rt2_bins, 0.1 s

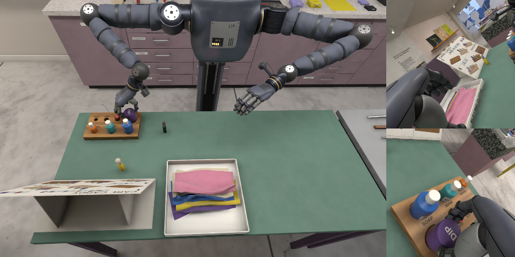R 319 -445 75, -2 3 -100, 39 -92 -4, 45, tips 15 16 124, 24 76 126, 6 76 125, -10 42 56, -22 42 51. L 430 53 205, 30 -46 -84, -41 73 -54, 65, tips 15 -7 124, 21 -87 126, 4 -87 125, -12 -88 121, -27 -89 109. Base. Camera 978 -198 826, -59 6 -80, 6 100 3

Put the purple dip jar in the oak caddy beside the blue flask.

0 128 128 128 128 127 128 175 128 128 128 128 128 128 128 128 128 128 128 128 128 128 128 128 128 128 128 128 128 82 128 128 128 128 128 128 128 128 128 128 128 128 128 128 128 128 128 128
